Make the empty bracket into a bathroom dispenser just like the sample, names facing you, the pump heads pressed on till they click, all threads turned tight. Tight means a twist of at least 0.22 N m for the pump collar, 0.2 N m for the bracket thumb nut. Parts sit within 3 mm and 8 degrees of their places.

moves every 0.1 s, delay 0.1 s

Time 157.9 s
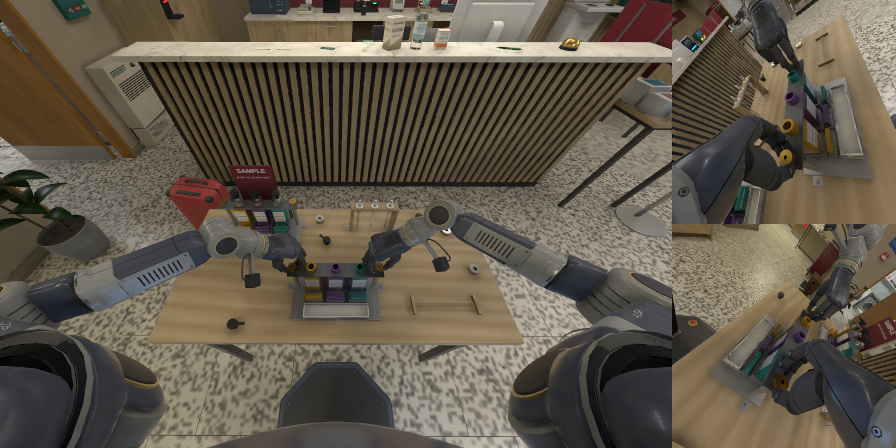C552 R534648324500600500400500508015t516531624i524561625m506563625r490540559l479540554e618589272 L471648324499600500405499468015t515468624i524437625m506438625r491459558l479460552e386584274 E500552

R500499500500542500500t501519493i498492497m499489495r500501498l500501498e502520472 L501499499500543499500t502476491i498514496r499499499l500499499
R500499500500543500500t501520493i498491497r500501498 L501499498500543500500
R500499500500543500500t501523492i498490497m500488495l500501499e487533478 L501499498500543500500t502478492i498512496m500510495r499499499
R500499500501544500500t501524491i498489496m500487494r499501499 L501499498500544500500t501482494i499510497m500508497r500499499l500499499
R500498500501548499500r499502499 L500500498500548501500t502479493i499511496m500509496e532491540
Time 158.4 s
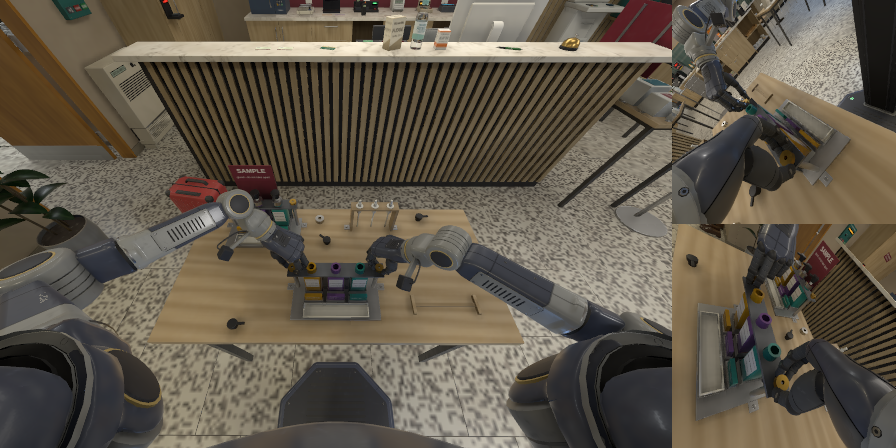C552 R534648323499600499437500578015t515531624i523560625m506562625r490541556l478541551e614606257 L472648324500600500412500547016t515469624i523438625m506439625r490458556l479459551e397585290 E500552

R500498500500552499500t501525491 L500499498500552501500t502476491i498512496m500510496l500499500
R500498501500555500500 L500499498500555501500t503474490m500511495r500499500e541487538
R501498501500554499500 L500499498500553501500
R501499499500534499500t502526490i499492497m499488495 L500499498500533501500
R501499498500512498500 L499499498500512500500
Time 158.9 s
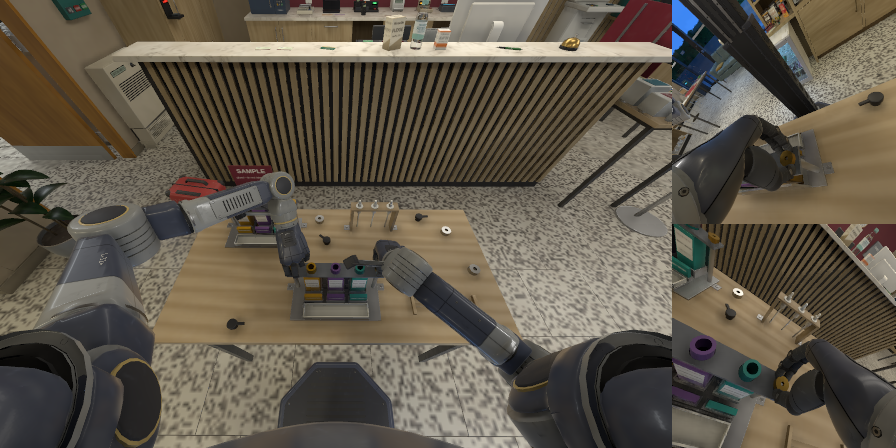C552 R534648324498600500527500596015t513530624i523558624m506562625r490543556l478542551e587627257 L472648324500600500487500599016t515469624i523438625m507439625r490457556l478458551e415580307 E500552

R501499498500502498500 L499499498
hold
Rt503520493i498495498m500490495 Lt501480493i499509497m499507497
R502499499500499499500t501507499i499498500m500497499 L499499498501498501500t500493498i500503499m500503499
R502499499500494499500t500499500i500501500m500501500 L499499498501494501500t500501500i500499500m500499500e497499499
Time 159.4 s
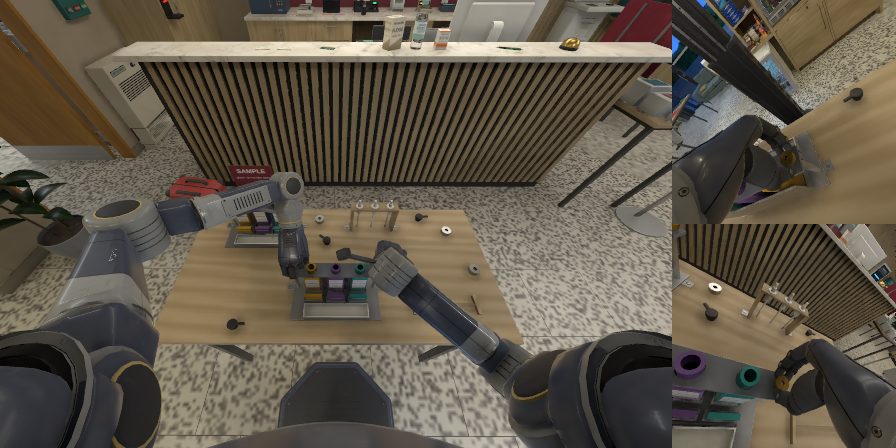C552 R534648324499600501531500595015t514530624i524559624m505562625r490543556l478542551e587627257 L472648324501600500492501600016t515470624i523438625m506439625r490457556l478458551e415580307 E500552

R501499499500473499500t500498500i501502500m500502500e533483499 L499499498501474501500t500502500i500498500m501498500e482503489
R501499499499452499500t499498500i501503500m500504500 L499500499501453501500t500502500i500496500m500496500
R502501497499445499500t499498499i500504500m500504500 L499500500500445500500t501502500i500496500m500496500e461512466
R501501497499445500500 L500500500500445500500
R501501498499449500500r500499501l500499501 L499500500501449500500m500498500r500501502l500501501e467508461
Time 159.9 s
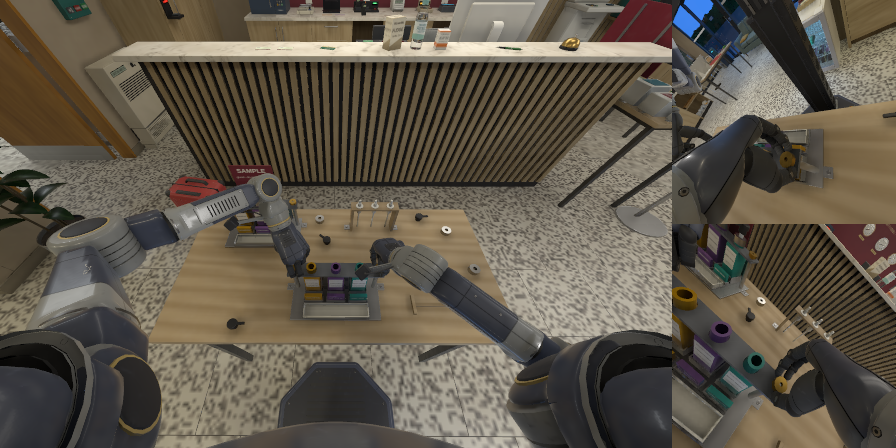C552 R534647324500600500464500593024t513526625i524563625m505566625r490543556l478542551e611609258 L472647324500600500430500572024t515474625i524434625m507435625r490457556l478458551e399584294 E500552

R501500499500454500500t501500500i500502500r500499502l500500503 L499499500501453499500t500500499r500503503l501502503
R501500499500456500500t501501500i500502501m501500500r500498506l501498505e518457524 L499499500501456499500t500499500r500503505l501502506e476502465
R501500499500457501500i500502501r500499504l501499503 L500500499500458500500t500499500r500501506l500500504
R501499500500458501500t501501500i500502501r501497504l501498505 L500499499500458500500l500500503
R501499500500458501500r500498503 L500500498501459500500r500499503l500500502e488501475
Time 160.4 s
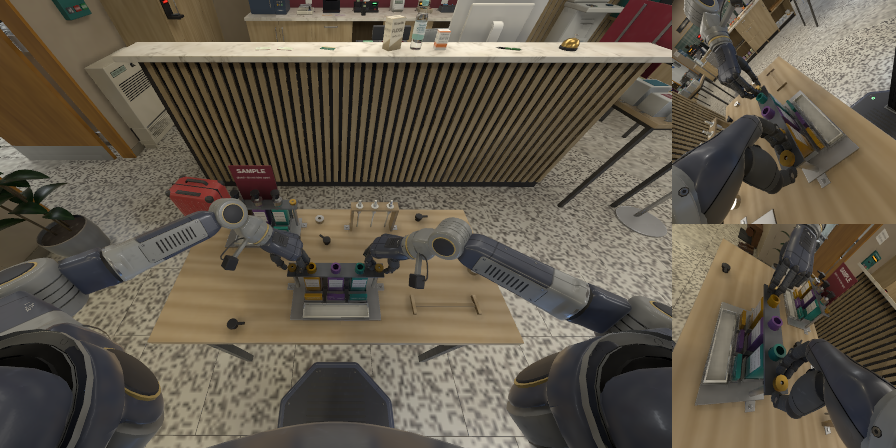C552 R535648324501600500406501534026t514526624i524566625m506567625r490541561l478540555e619590270 L472648325499600500400499493025t515474625i523433625m507433625r490460562l478460556e387585276 E500552

R500499500500459501500r500499503l500499504 L500500498501460500500r500500502e494513475
R499500499500461500500r500500502l500500502 L501499498500461499500r500500502l500500502
R500500499500460500500 L500499499500460500500e508533479
R500500499500457500500r500501501 L500500499500457500500r500500501
R500500499500454499500r500501501 L500499500501454500500l501501501
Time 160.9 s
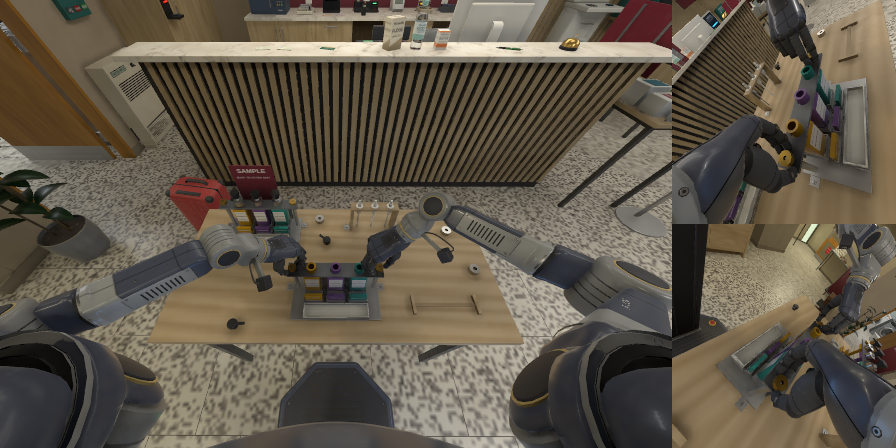C552 R535647324500600500410500457025t515526624i524567626m506567625r490539564l478539560e610588287 L472648324500600499433500426025t515474625i523433625m507433625r490459565l478460559e389599262 E500552

R500500499500450499500r500501501e466487541 L500499501501449501500
R500499500500446500500r500500501 L499499501500444501500
R500499500500446500500r500500501e461485534 L499500500500445501500
R501500499501449500500 L500501498500449501500e559532515
R501500499500460499500 L500501497499460501500
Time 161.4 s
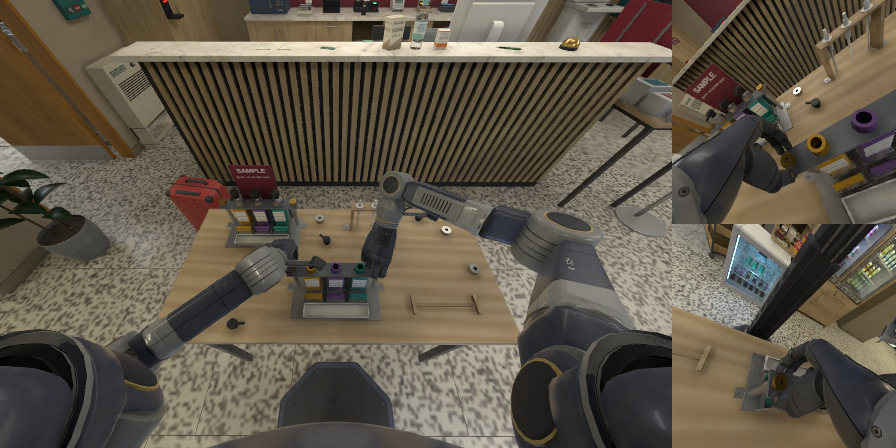C552 R534647324499600500485500401025t515526624i524567626m506567625r490540566l478539560e591580306 L472647325501600501524501403026t515475625i523433625m507433625r490459566l479461559e417625263 E500552

R500500499500480499500 L500501496499480501500
hold
hold
R500499499 L500501499499500501500
hold
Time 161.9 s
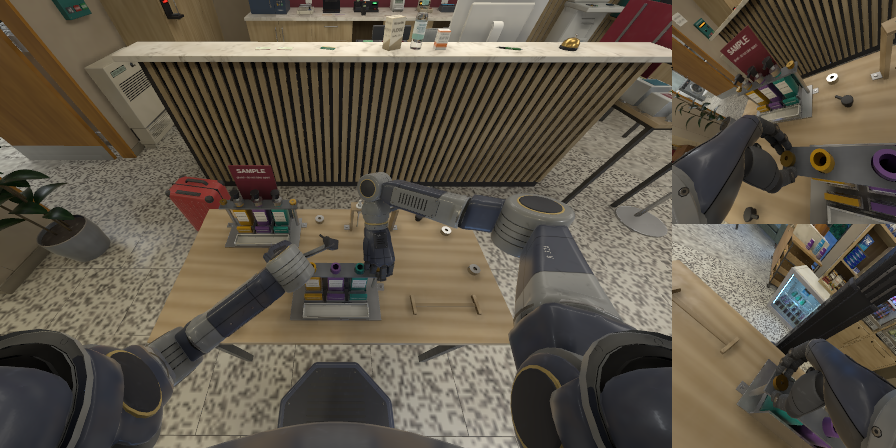C552 R534647324500600500512500401025t515526624i524567626m506567625r490540566l478539560e587579308 L472647324500600500550500413026t515474625i523433625m507433625r490459566l479461559e423627265 E500552

hold
R500500499500501500500t500504500i500494500m500495500 L499499499500501500500t500494500i500504500m500505500
R500500499500502500500 L499499498500502500500
R500499499500503500500t500504501i500493500m500495500 L500500498500502500500t500494500i500504500m500505500
R500499499500506500500t501500500i499497499m500499499 L500500499501506500500t500498500i500501500m499501500
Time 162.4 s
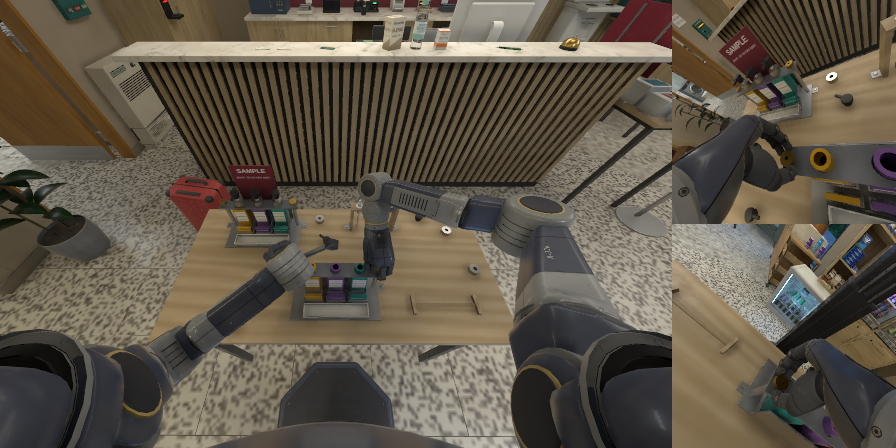C552 R534647324500600500510500401020t515529624i524563626m506563626r490540566l478539560e587580308 L472647324500600500548500412020t515471625i524436625m507436626r490459566l479461559e422627265 E500552

R500500499500523500500t501510498i498494498m500495498r500500499l501500499e514505491 L500500500500523500500t501489497i499504499m499505498r500500499l500500499e474490493
R500500499500541500500t502519493i498490496m499491496r500500497l501500497 L500500500500541500500t502480493i499509497m499510496r500500497l500500497
R500500499500551500500t503526490i498487495m499488495e535513473 L499500499500551500500t502473489i498512496m500513494e442464488
R499499499501555500500r500500497 L499499499500556500500m500511495r500500497
R499499499500553501500t504525491i497486496m500488495r500500497l501500497e537512462 L499499499500554500500t500474490m500512495r500500497l501499498
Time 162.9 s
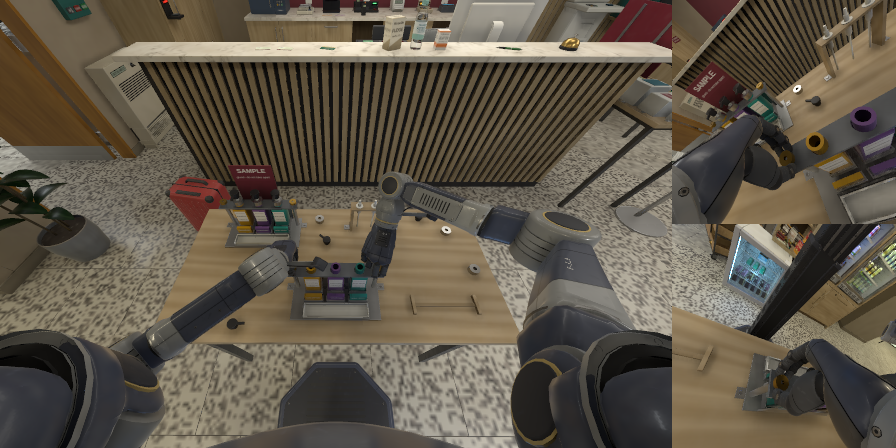C552 R535648324501600500448500415016t514531624i524561625m506562625r490540563l479539557e602585296 L472648324499600500485499401015t517468624i523438625m506438625r490460563l479461557e398612261 E500552

R500499499500548501500 L500500499500549499500i499511496l501499498
R500499499500544500500t504521493i498488496m500490496r500500497 L500500499500545499500m499513494r500500497l501499498
R500499499500542500500t504517494i498489496m500492497r500500497l500500498e522506466 L500499499500542499500t500475490r500500497l500500498
R500499499500540501500l500500498 L499499499500539499500e493464524
R500499499501539500500r500501498 L499499500500538499500r500499497l500500498
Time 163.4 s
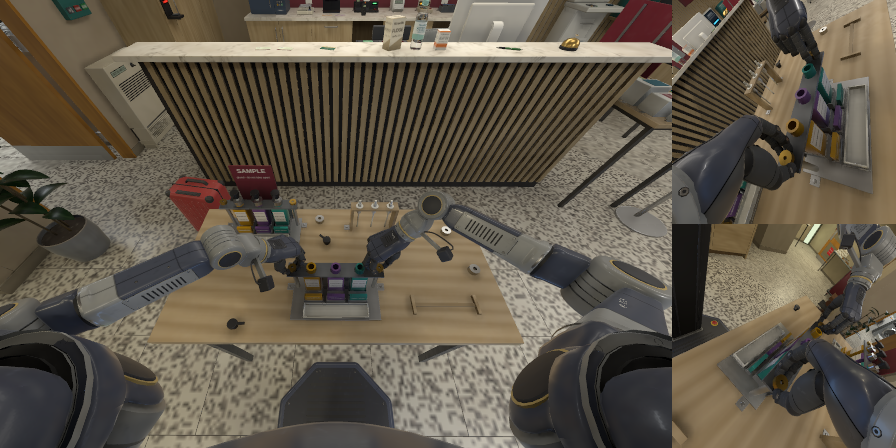C552 R534648324500600500401500486016t514530624i524561626m507561625r491540559l479539554e616589276 L472648324499600500414499449015t516468624i524438625m506437625r490460559l479460554e385586270 E500552

R500499499500540500500i498490497l500501498 L500499500500541499500
R500499499500541500500t503519494i498489496r499501499e505514472 L500499500500543500500
R500499499500542500500t503523492i498487495m499490495r499501499e498525472 L501499499500543500500t500476491r499499499l500499499
R499499499500543500500t504525491i498486495m499489495l500501499 L501499499500543500500
R499499499500543500500r500501499 L501499499500544500500i498510497r499499499
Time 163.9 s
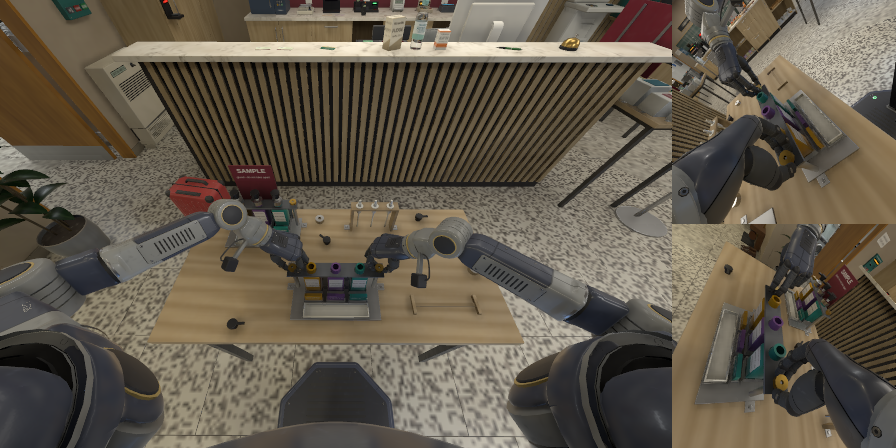C552 R534648324500600500420500560016t514530624i524561626m507561625r490541557l479540552e618598261 L472648324499600501403499524015t516468624i524439625m506437625r490458557l479459552e392585285 E500552

R499499499500546500500r500501499 L501499499500546500500t499477491r500499499l500499499e529493538
R499499499500550500500t505526491l500501500 L501499499500550500500t500475490
R499498500500554500500 L501499499500553500500e540489540
R499498500500557499500r500502499 L501499498500556501500
R500499499500545499500 L501499498500545501500t500474490e534489526
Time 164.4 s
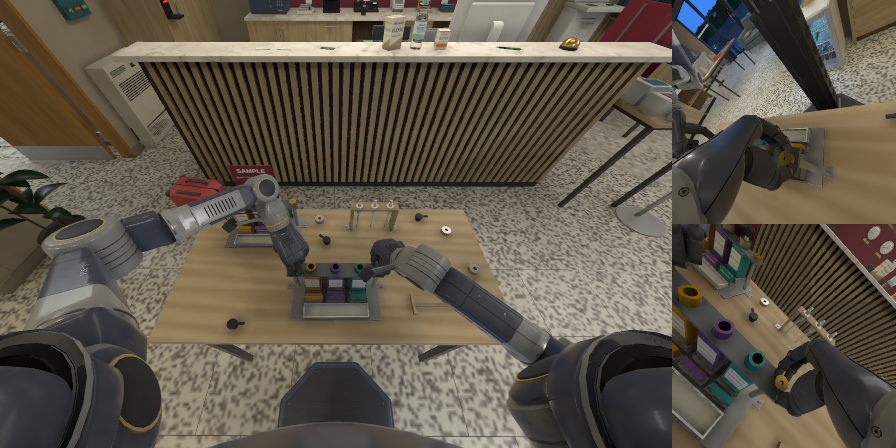C552 R534647324499600500501500600016t513529624i524559625m506560625r490542556l478542551e593624257 L472647325500600501462500593015t516468624i524439625m506438625r490457556l478458551e411580304 E500552

R500499498500522499500 L501499498499522500500
hold
Rt507528490i497489496
hold
Rt503514496i499494498m500495498 L501499498501499501500t499487496i499505499m500506498
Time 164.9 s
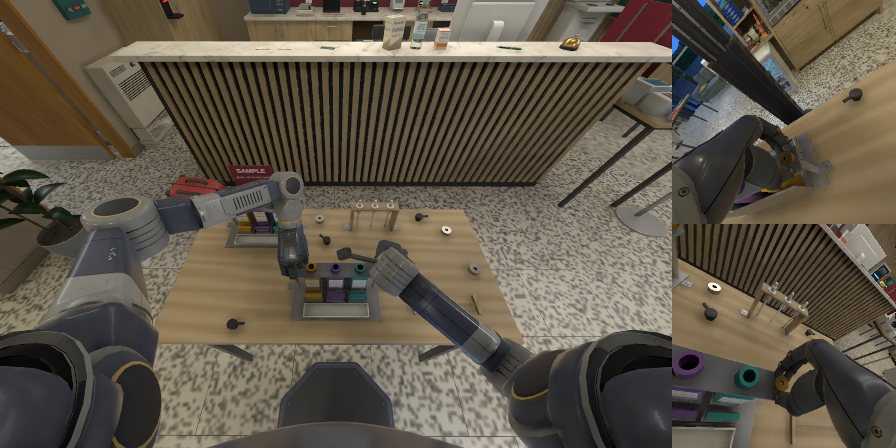C552 R534647324499600500532500595016t514529624i524560625m506561625r490543556l478542551e587627258 L472648324500600500492501600015t516469624i524439625m506438625r490457556l478458551e415579307 E500552

R500499499500498499500t499500500i501499500m500500501 L501499498501498501500t499500500i500501500m500501500
R500499499500484499500t499498500i501501500m500502500 L500499498501485500500t500502500i500499500m500499500
R500499499499461500500t499498500i500502500m500503500 L500500498501462500500t500502500i500497500m500497500e473509480
R500500498499447499500t500497499i500504499m500504499 L500500499500448500500t500502500i500496500m500496500
R500501497500445499500t500497500i500504500m500504500e557451502 L500499499500446499500i500496500m500497500e462511464
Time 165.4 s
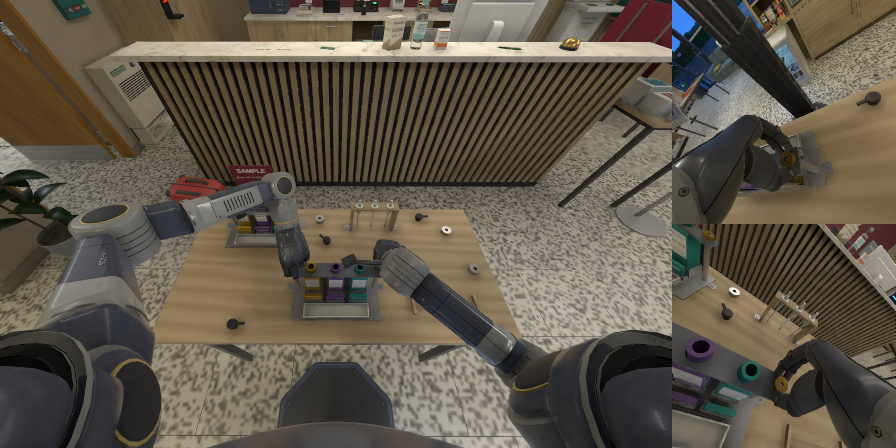C552 R534647324500600500494500600021t513526625i525561626m506563625r490543556l478542551e602618256 L472648324499600501455499589021t515472625i524437625m506436625r490457556l478458551e405582299 E500552

R500501497499448500500t500497500i500503500 L500499499500448499500t501502500i500499500
R501501498499452501500t501501500i500503500r500498504l501498502 L499500499500452500500e470507462
R501500499500455501500i499502500l501497503e524453522 L499500500500455500500i500499500r500500503l500501503
R501500500500457500500t502503500i499502500r500498507l500499504 L500499499501457500500t499500500r500501503
R501499501500458500500r500500504l500499503 L500499499501458500500r500501503e482497471
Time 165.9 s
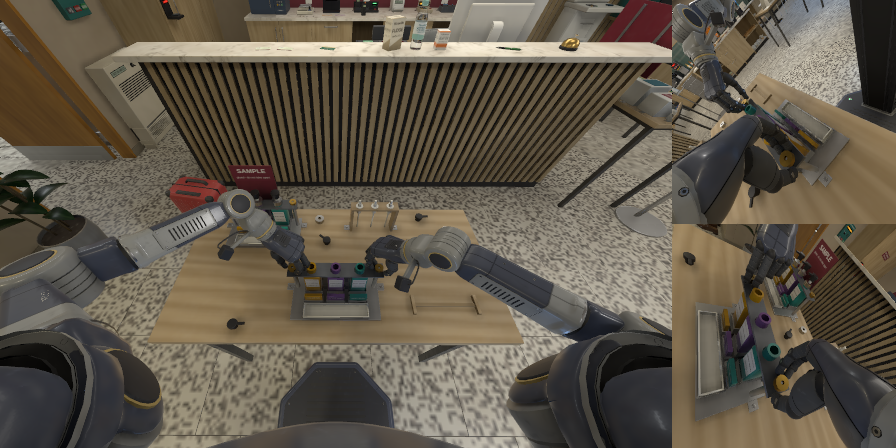C552 R534648323501600500416501555026t514525624i524566625m506567625r490541559l479539553e620592266 L472648325499600500401499517026t516474625i524434625m506433625r490458557l478459552e389585280 E500552

R500498501500458501500r500500502e493492525 L500500499500459500500r500503504l501502503
R500499500500459501500r500500502l500500502 L500500498500460499500r500503504l501502503e492508475
R500500499500460501500l500500502 L500499498500461499500l500501502e497521474
R500500499500461500500 L500499499500461500500r500500502l500500502e503529477
R500500499500459500500r500500502l501500502 L500500499500459501500t500499500r500500502
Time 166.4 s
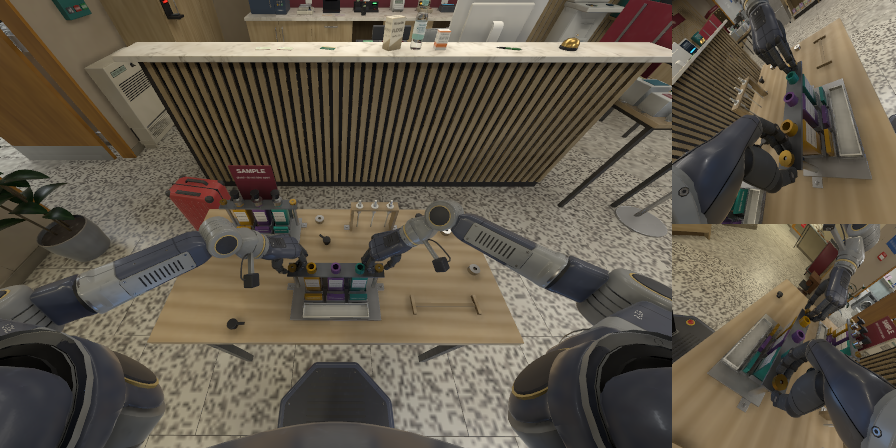C552 R534647324500600500402500480025t515526624i524567625m506566625r490541564l478539557e613589281 L472648324500600499417500444026t515474625i524433625m506433625r490461562l478461556e386592266 E500552

R500500499500456500500m500501500 L500500500501455500500l501500502
R500500499500452499500l500500502e468488541 L500499500501451500500r500500502
R500500499500447499500r500499501l500500501 L500499500500447501500l500500502
R500499500500445500500e460484538 L499500500500444501500r500499501
R500499500500448500500 L499500499500446501500r500499501l500500501
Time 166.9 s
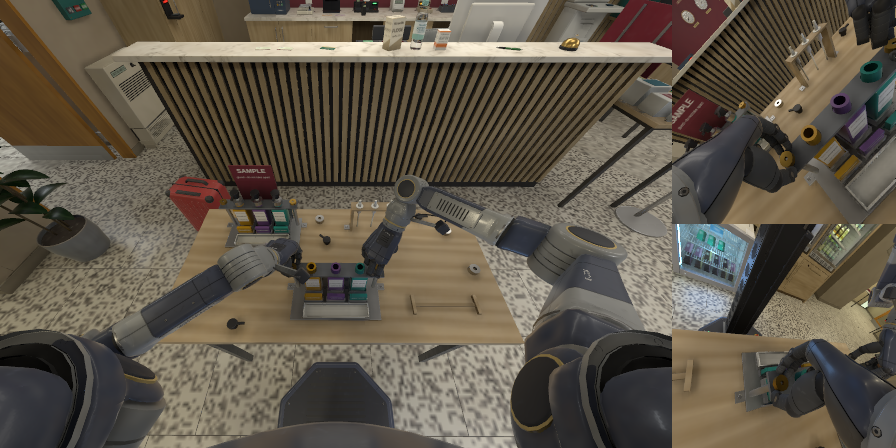C552 R534647324500600500457500410026t515526624i524567625m506567625r490541566l478539559e596583302 L472647325501600500494500400025t515473625i524433625m506433625r490461565l479461559e407620261 E500552

R500500499501453500500e467487523 L500501498499452501500e556528516
R500500499501470500500 L500502496499470502500
R501499499500489499500 L500502497499489502500
L499501498
R500500499
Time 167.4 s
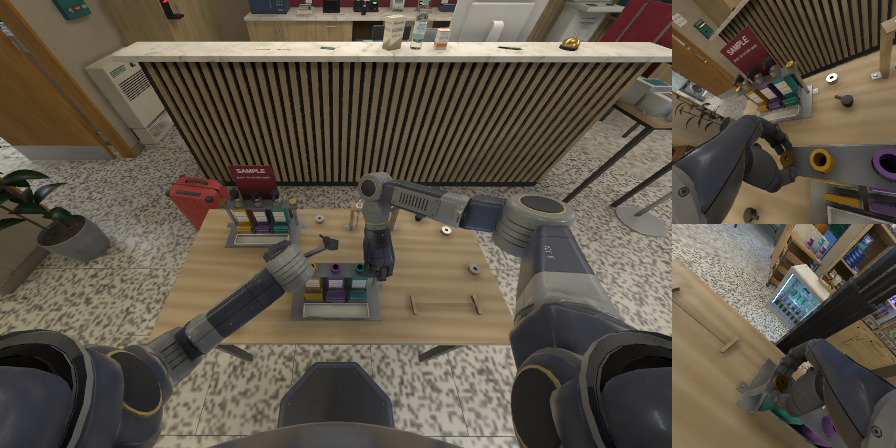C552 R534647324500600500512500401026t515526624i524567625m506567625r490540566l479539559e587579308 L472647324500600500550500413025t515474625i524433625m506433625r490460566l479461559e422627265 E500552

hold
hold
R500500499500501500500t500505500i500495500m500495500 L500500499500501500500t500493499i500504500m500505500
R500499499500502500500 L500500499500502500500
R500499499500503500500t500505500i500495500m500495500 L500499499500502500500i500504500m500505500
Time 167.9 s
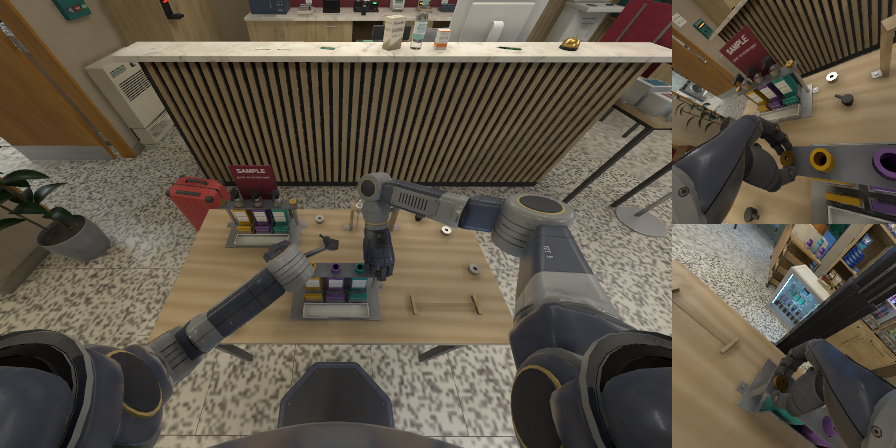C552 R534647324500600500511500401020t515529625i524564626m506565626r490540566l479539559e587579308 L472648324500600500549500413019t515471625i524436625m506437625r490460566l479461559e422627265 E500552

R500499499500506500500t500499500i500495500m500500499 L500499499500506500500t500501500i499500500m500505500
R500500499501522500500t500505498i500497499m500497498 L500499500500522500500t500495499i499502500m500503499
R500500499501539500500t502516495i499494498m499492497r500500498l500500498e526510483 L500499500500539500500t501485496i499507498m500506497r500499498l500500498e456479488
R500500499500549500500t503524492i498490496m499489496r500500497l501500497 L501500498500549500500t502475491i499511496m500509495r500500497l501500497
R499499499500554501500t503518494i498492497m500491497e537514467 L500500498500555500500t502479493i499508497m500507496
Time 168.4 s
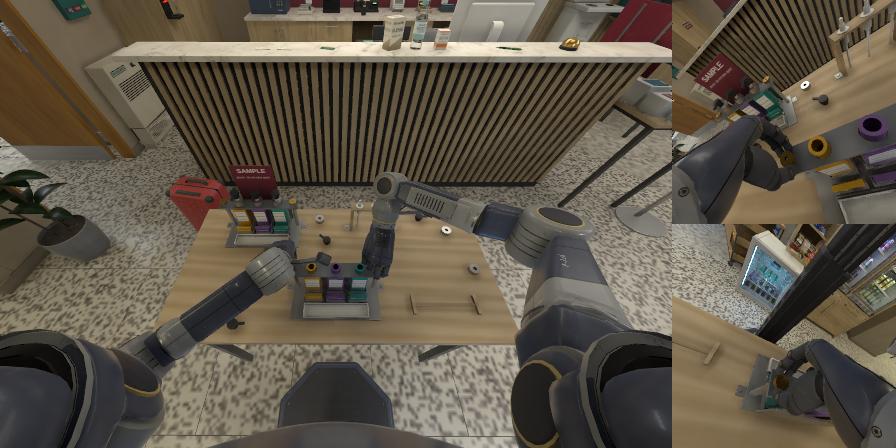C552 R535648324501600500459500409016t515531624i524562625m506563625r490540564l479539558e597584300 L472648324499600500498500400016t515469624i524438625m506439625r490459564l479461558e406619261 E500552

R499499499500553501500m500492497r500500497l501501497 L500499498500554499500t502478492i498509497m500508496r500500497l501499497
R499499499500549501500t502518494i498492497r500500497e532510463 L501499498500549499500t502477491i498511496m500510495r500500497
R500499499500545500500i498491497l500500498 L501500498500545499500t501476491i498512496m500512495l500500498
R500499499500542500500t501519494m500492497r500500497l500500498 L501499499499542499500t501477491r500500497l500500498
R499499499500540501500i498490497l500500498e518504469 L501499499499540499500l500500498
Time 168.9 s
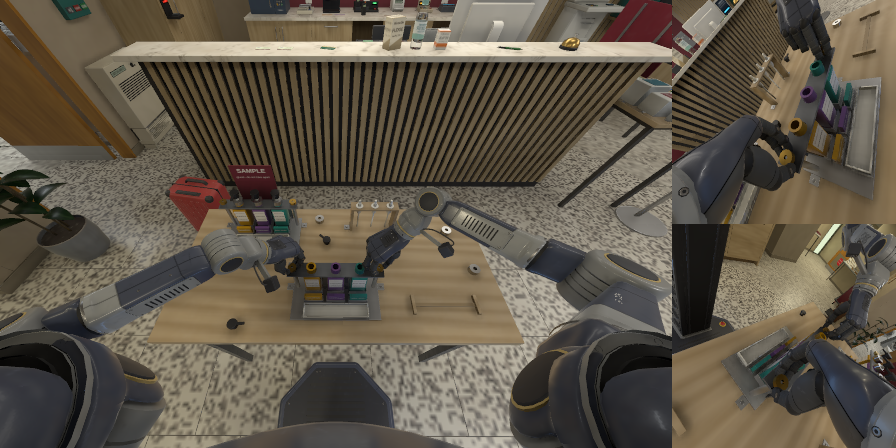C552 R535647324500600500403500477016t516531624i524562625m506562625r490540560l479540554e614589280 L472648324499600500419499441015t515468624i524437625m506438625r490460560l479460554e385590267 E500552

R499499499501539500500t501520493r500501497l500501498 L501499499500539499500e501480522
R500499499501540500500t501522492i498489496m500491496l500501498 L501499499500540499500t502477491r500499498l500499498
R500499499500541500500t501523492e505517470 L501499498500542500500
R499499499500542500500t502524491i498488496m499489496r499501498l500501499e498528471 L501499498500544500500
R499499500500543500500l500501499 L501499498500544500500r499499499l500499499
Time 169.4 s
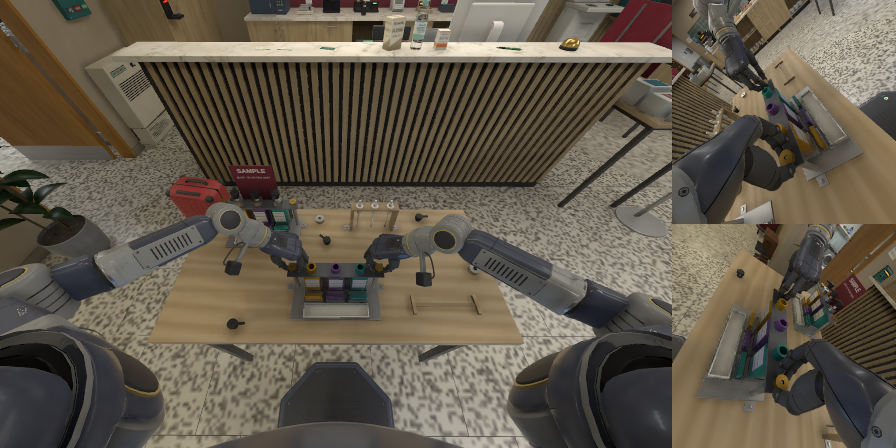C552 R534648323501600500414501552015t515531624i524561625m506562625r490541557l478541552e619595264 L472648325499600500401499515015t515468624i524437625m507438625r491459557l479459552e390585281 E500552

R499499500500543500500r499501499 L501499498500543500500
R500499500500546500500t503525491r500502499 L500499498500545500500e529494538
R500499500500550500500 L500499498500550500500m499511495r500499499
R500499501500553500500 L500499498500553501500e539488540
R500498501500556499500 L500499498500556501500
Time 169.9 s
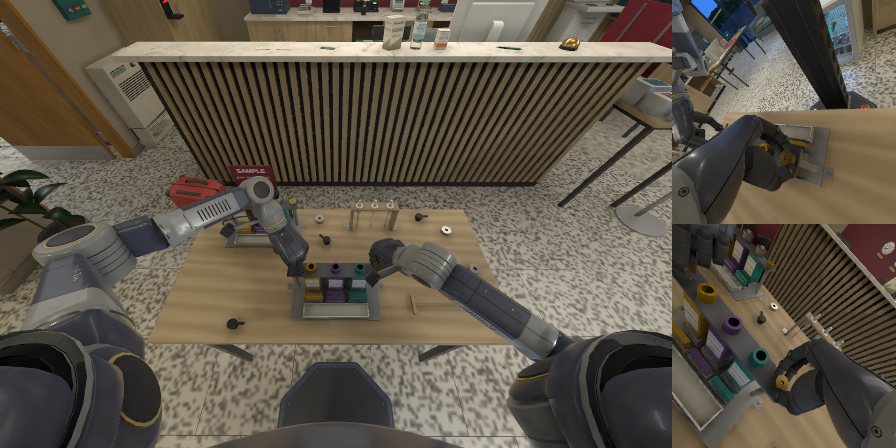C552 R534648324499600500488500599015t515530624i524560625m505561625r490543556l478542551e602618256 L472648325500600501451500587015t515469624i524438625m506439625r490458556l478458551e406582300 E500552

R500499500500547499500 L500499498500547501500e535488527
R501499499500525499500 L500499498500524501500
R501499498
hold
hold
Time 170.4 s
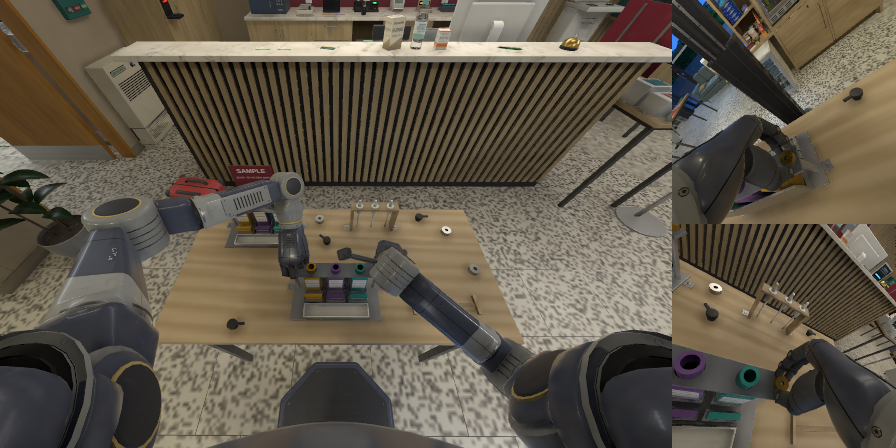C552 R534648324499600500531500595015t514530624i524559625m505561625r490543556l478542551e587627258 L472648324500600500492500600015t516469624i524438625m506440625r490458556l478458551e415579307 E500552

R501499499500499499500t502515495i499495498m500495497 L499499498500499500500t501486496i499506499m500505498
R501499499500494499500t500501500i500499500m500499500 L499499498500494500500t500499500i500501500m500501500
R501499499500474499500t500499500i500501500m500501500 L499499498501474501500t500501500i500499500m500499500e482504488
R500499499500453499500t500498500i500503500m500503500 L499500498501453501500t500502500i500497500m500497500
R501500498499445499500t499498499i500504500m500504500 L499500499500445500500t501502500i500496500m500496500e461513465
R501501497499445499500t499498499i500505500m500504500 L499499499500445500500i500498500
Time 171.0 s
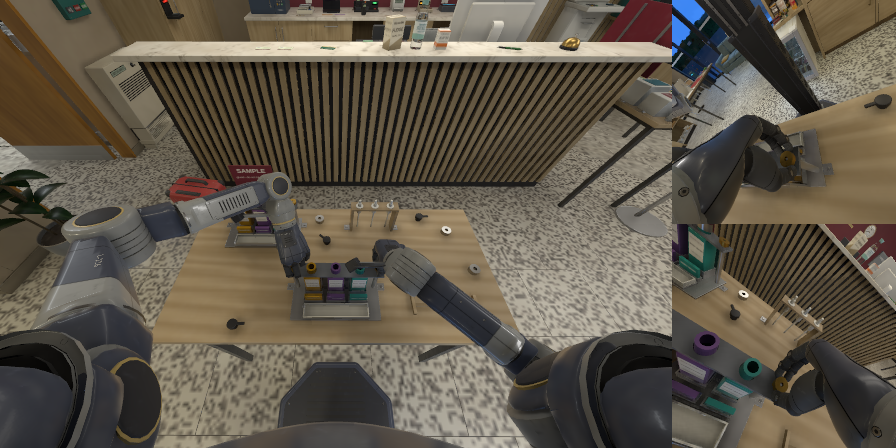C552 R534647324500600500484500599021t515526625i524561625m505563625r490543556l478542551e605615256 L472648324500600500446500584021t515473625i524436625m506437625r490458556l478458551e403583298 E500552

R501502497500449500500t499498499i500503500 L500500500500449500500e467509461
R501501498500454501500t500499500i500502500r500498502l500499502 L500500500501454500500m500499500r500501502l500501502
R502500499499456501500t501501500i500502500m501501500r500499504l500499503e518458525 L499499500501457500500t500501500m500499500r500500504l500502504e476502466
R502500500499457500500r500498507l501498506 L500499499501457499500i500499500r500501503l500501503
R500499501500458501500l500499504 L500499499501458499500t499500500m500499500
